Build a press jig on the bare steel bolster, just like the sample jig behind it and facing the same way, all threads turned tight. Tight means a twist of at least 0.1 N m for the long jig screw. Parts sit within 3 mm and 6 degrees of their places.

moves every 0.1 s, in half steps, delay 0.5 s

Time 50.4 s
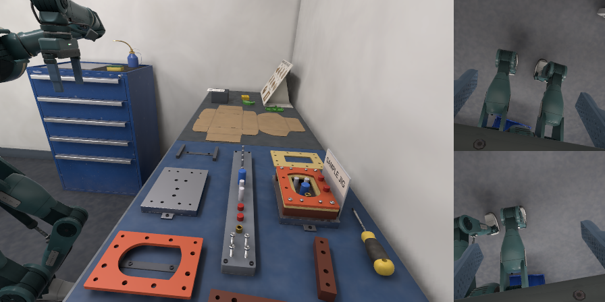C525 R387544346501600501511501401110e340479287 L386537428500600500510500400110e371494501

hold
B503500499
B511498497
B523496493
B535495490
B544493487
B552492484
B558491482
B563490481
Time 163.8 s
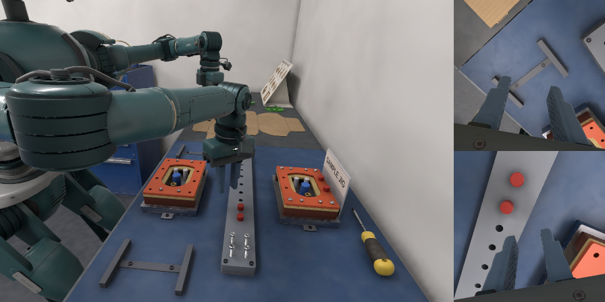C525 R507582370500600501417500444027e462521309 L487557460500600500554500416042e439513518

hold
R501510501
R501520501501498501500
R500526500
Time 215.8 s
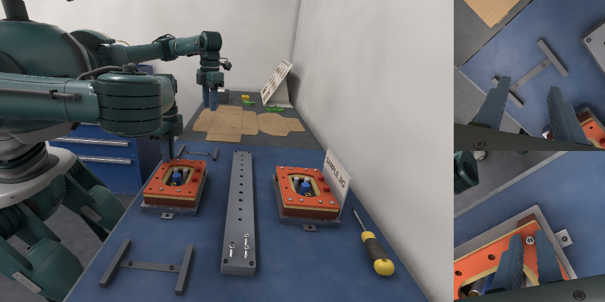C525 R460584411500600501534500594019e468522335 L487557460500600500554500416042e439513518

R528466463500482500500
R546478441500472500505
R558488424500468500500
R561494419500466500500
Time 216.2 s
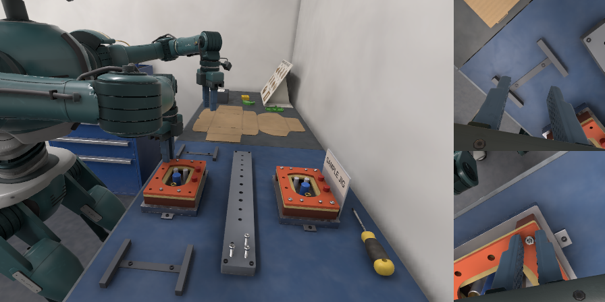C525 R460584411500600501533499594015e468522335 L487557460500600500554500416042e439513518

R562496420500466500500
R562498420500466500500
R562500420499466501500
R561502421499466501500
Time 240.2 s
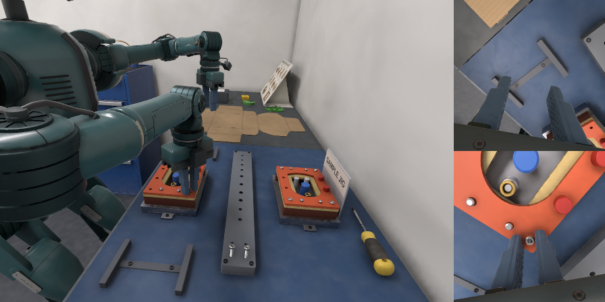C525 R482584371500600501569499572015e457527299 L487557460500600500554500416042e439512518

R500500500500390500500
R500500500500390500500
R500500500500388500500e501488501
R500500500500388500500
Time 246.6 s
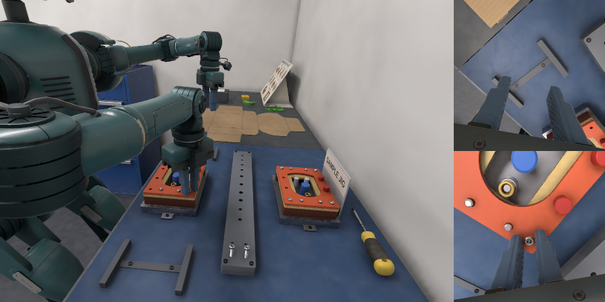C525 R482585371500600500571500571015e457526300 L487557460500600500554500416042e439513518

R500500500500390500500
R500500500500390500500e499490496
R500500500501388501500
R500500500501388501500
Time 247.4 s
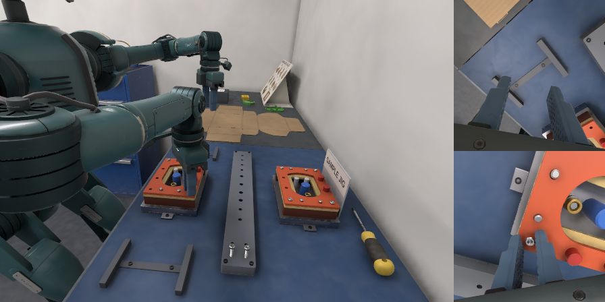C525 R482585371500600500444500583015e457525300 L487557460500600500554500416042e439513518

R500500500500388500500
R500500500500388500500
R499500501501388501500
R500500500501388501500
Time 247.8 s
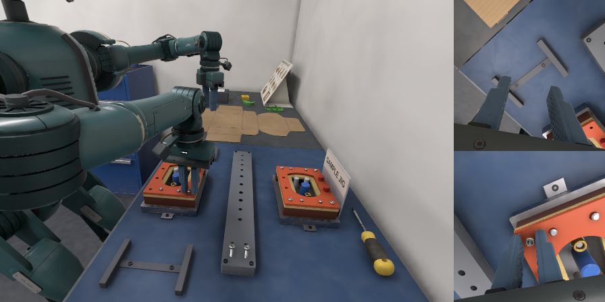C525 R482585371500600501401500514015e457524300 L487557460500600500554500416042e439513518

R500500500500390500500
R500500500500390500500
R500500500500388500500e501490501
R500500500500390500500
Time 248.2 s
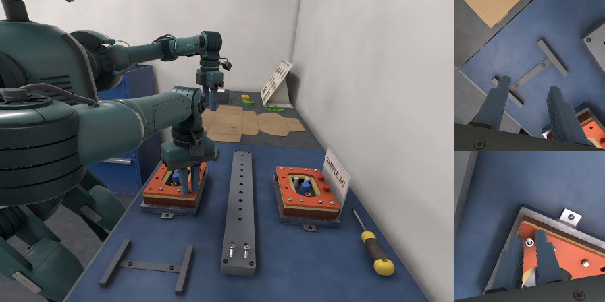C525 R482585371501600501423501436015e457523299 L487557460500600500554500416042e439513518

R500500500500388500500
R500500500500414500500
R500500500500458500500
hold
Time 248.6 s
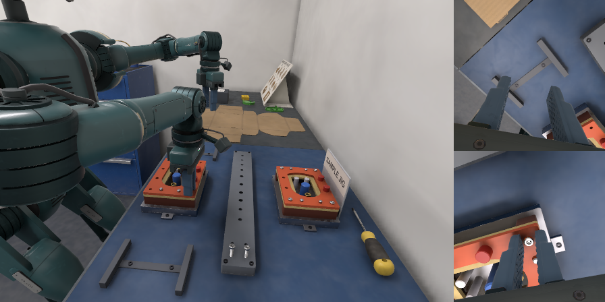C525 R482585371500600501496501400015e457523299 L487557460500600500554500416042e439513518

hold
R500500500500500500485
hold
hold
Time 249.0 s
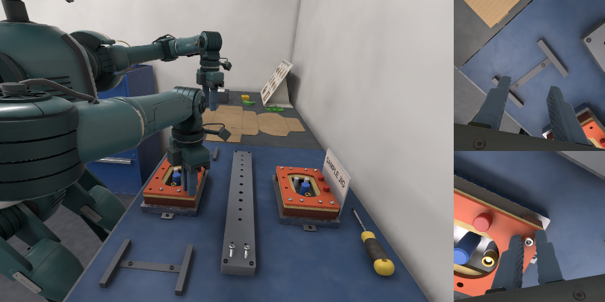C525 R482585371500600501560501420015e457522300 L487557460500600500554500416042e439513518

hold
R500500500500526500500
R500500500500570500500
R500500500500600500500
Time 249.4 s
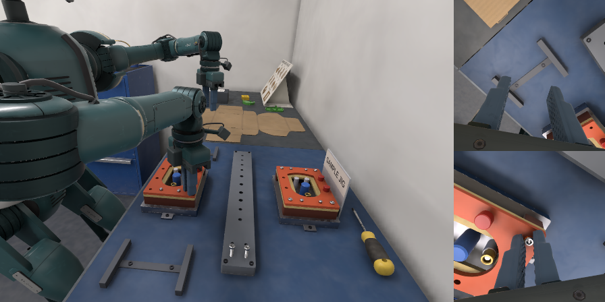C525 R482585371500600501562501421010e457522300 L487557460500600500554500416042e439513518

R500500500500608500500
R500500500500610500500e500496500
R500500500500612500500
R500500500500612500500
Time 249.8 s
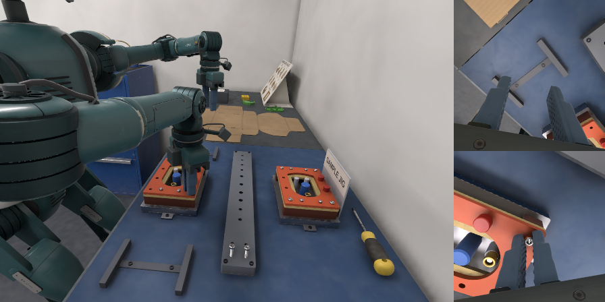C525 R482585371500600501549501413009e457522300 L487557460500600500554500416042e439513518

R501500499500612500500
R501500499500610500500
R501500499500612500500
R500500500499612501500
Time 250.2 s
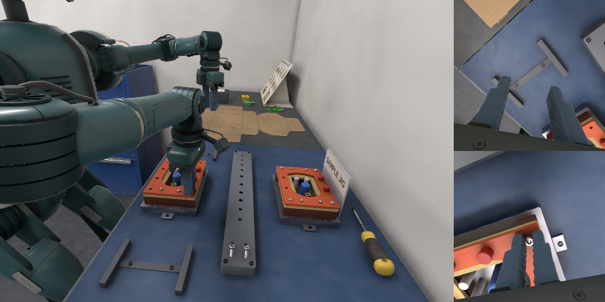C525 R482585371500600501471501404009e457522299 L487557460500600500554500416042e439513518

R500500500499610501500
R501500499500612500500e500500500
R501500499500612500500
R501500499500610500500
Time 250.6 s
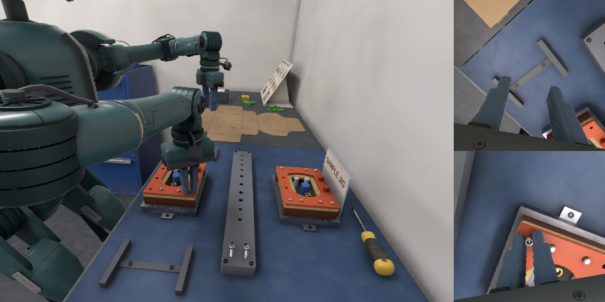C525 R482585371500600501409501458009e457523299 L486557460500600500554500416042e439513518

R501500499499610499500
R500500500499610499500
R500500500500610500500
R500500500500612500500e500500500
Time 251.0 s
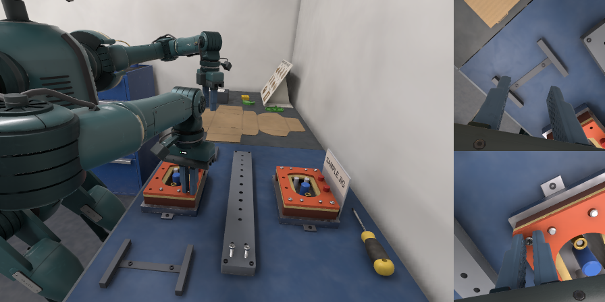C525 R482585371500600501408500539009e457524299 L486557460500600500554500416042e439513518

R500500500500612500500
R500500500500610500500
R500500500500612500500
R500500500500586500500
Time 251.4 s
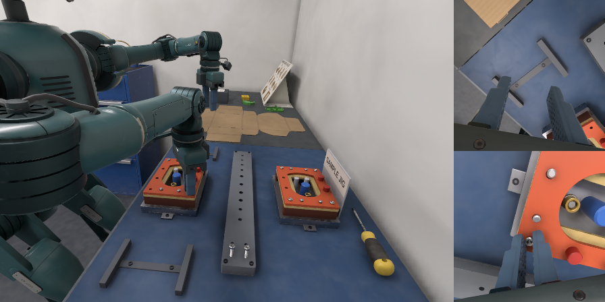C525 R482585371500600501466499594009e457525299 L487557460500600500554500416042e439513518

R500500500500542500500
hold
hold
R500500500500500500510
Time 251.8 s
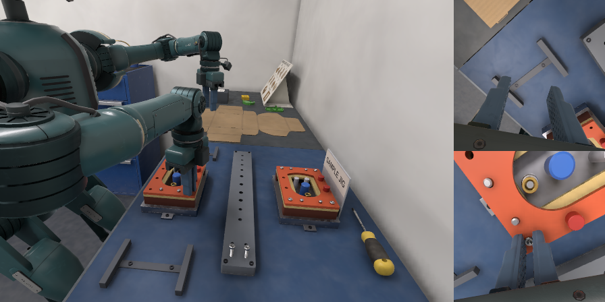C525 R482585371500600501547499588009e457526299 L487557460500600500554500416042e439513518

R500500500500500500505
hold
hold
R500500500500492500500
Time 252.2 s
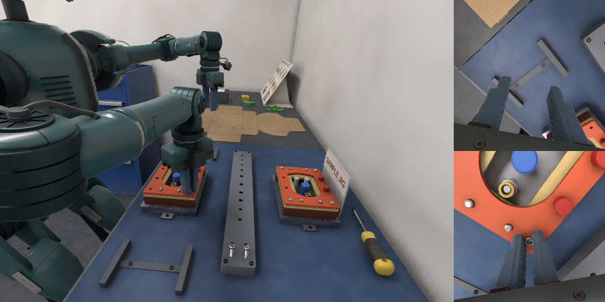C525 R482585371500600501571499571009e457527299 L487557460500600500554500416042e439513518

R500500500500454500500
R500500500499412501500
R499500499499392501500e503486503
R500500500500388500500
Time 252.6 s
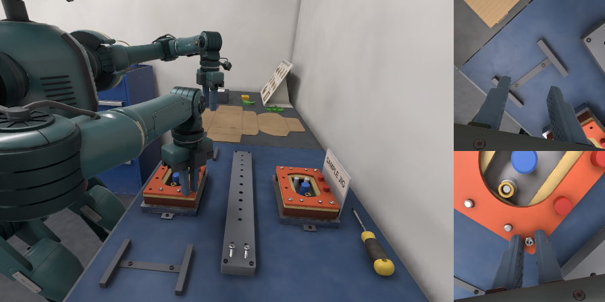C525 R482585371500600501571499571014e457527299 L487557460500600500554500416042e439513518

R500500500501388499500
R500500500500390500500
R500500500500390500500
R500500500500388500500
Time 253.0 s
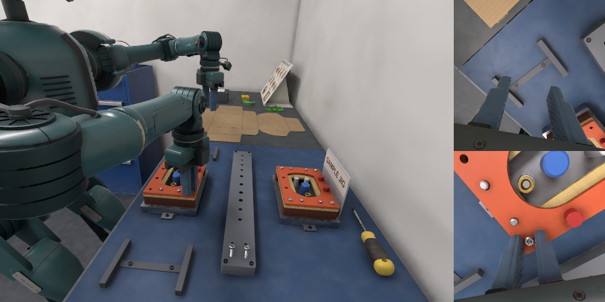C525 R482585371500600500534500594014e457527300 L487557460500600500554500416042e439513518

R500500500500388500500
R500500500500388500500
R500500500500388500500
R500500500500388500500e501488501
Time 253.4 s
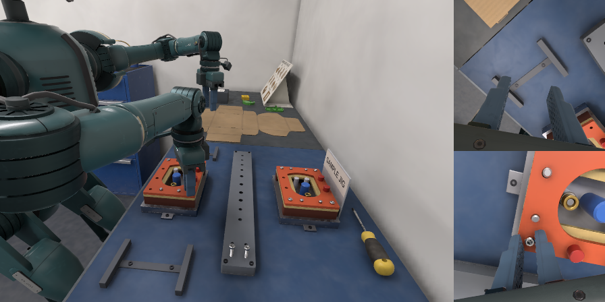C525 R482585371500600500453500588014e457525300 L487557460500600500554500416042e439513518

R500500500500388500500
R500500500500388500500
R501500499500390500500
R500500500500390500500
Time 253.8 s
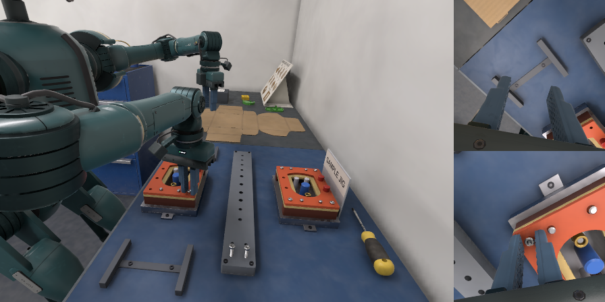C525 R482585371501600501403501524014e457525299 L487557460500600500554500416042e439513518

R500500500499388501500
R500500500499388501500
R500498500500388500500e500492500
R500498500501388501500
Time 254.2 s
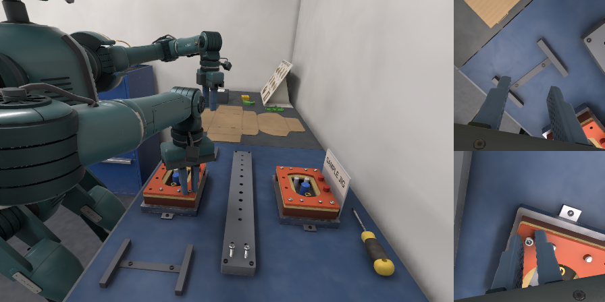C525 R482585371501600501417501444014e457523299 L487557460500600500554500416042e439513518

R500500500500388500500
R500502500500398500500
R500500500500434500500
hold
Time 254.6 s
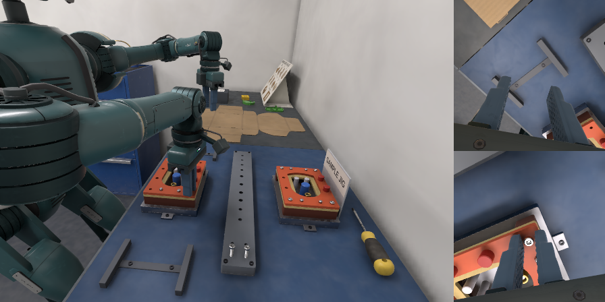C525 R482585371500600501485501401014e457523300 L487557460500600500554500416042e439513518

hold
R500500500500500500486
hold
hold
